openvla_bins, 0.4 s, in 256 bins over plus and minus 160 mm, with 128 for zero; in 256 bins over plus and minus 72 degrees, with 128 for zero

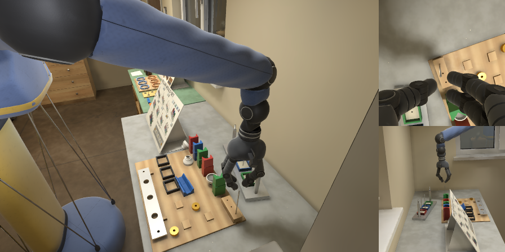R 166 182 691, -2 86 51, -100 -4 3, 14, tips 0 -19 177, 15 17 178, -15 18 178. Base. Camera 1471, -4 -84 -54

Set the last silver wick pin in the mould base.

129 140 136 128 128 128 23 128 128 128 128 128 128 128 128 128 128 128 128
